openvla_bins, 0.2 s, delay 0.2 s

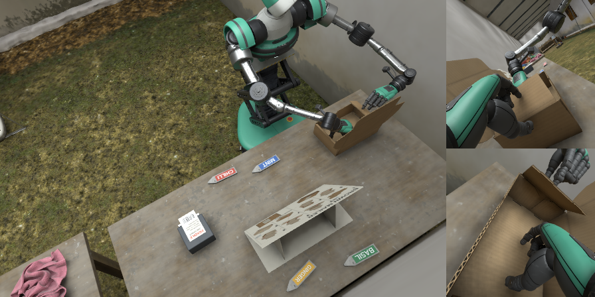R 570 -69 1446, 13 52 84, 91 -40 10, 46, tips 15 3 124, 15 86 125, 6 44 73, -10 41 65, -21 40 58. L 691 -199 1408, -44 72 54, 75 -4 66, 32, tips 15 -15 125, 14 -81 126, 6 -43 74, -10 -40 66, -21 -39 60. Base. Camera 2049, -13 -53 -84

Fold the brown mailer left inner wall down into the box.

128 128 128 128 128 128 122 128 128 128 128 128 128 128 128 128 128 128 128 128 128 128 127 134 133 148 154 110 82 128 128 128 129 129 128 128 128 128 128 128 128 128 128 128 128 128 128
